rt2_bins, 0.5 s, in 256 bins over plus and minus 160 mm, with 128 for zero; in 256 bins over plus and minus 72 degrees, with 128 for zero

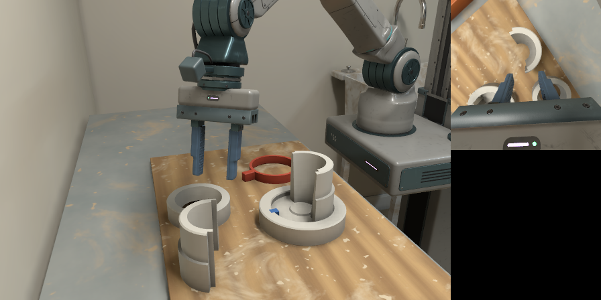R 607 387 157, 14 20 -97, 86 -52 1, 43. Base. Camera 703 919 416, -19 -90 -39, -97 22 -3

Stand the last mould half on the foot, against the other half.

0 153 134 114 131 127 121 156 128 128 128
